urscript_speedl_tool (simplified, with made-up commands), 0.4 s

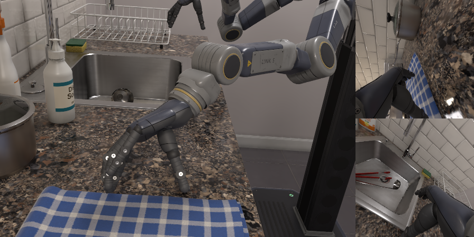R 48 234 1305, 0 100 0, -100 0 1, 96, tips 15 -12 123, 21 106 124, 4 106 125, -13 107 122, -28 104 102. L -26 335 463, 5 79 -61, 99 3 12, 96, tips 15 13 123, 21 -105 125, 4 -106 125, -12 -107 122, -28 -104 102. Camera 1284, 3 42 91, 100 -7 0

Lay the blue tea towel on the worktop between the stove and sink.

right: speedl(in_tool([0.000, 0.000, 0.000, 0.00, 0.00, 0.00]), a=5)
right: rq_move(0)
right: set_thumb([0.000, 0.000, 0.000])
right: set_index([0.000, 0.000, 0.000])
right: set_middle([0.000, 0.000, 0.000])
right: set_ring([0.000, 0.000, 0.000])
right: set_little([0.000, 0.000, 0.000])
left: speedl(in_tool([0.030, 0.001, 0.041, -0.01, 0.00, -0.01]), a=5)
left: rq_move(0)
left: set_thumb([0.000, 0.000, 0.000])
left: set_index([0.000, 0.000, 0.000])
left: set_middle([0.000, 0.000, 0.000])
left: set_ring([0.000, 0.000, 0.000])
left: set_little([0.000, 0.000, 0.000])
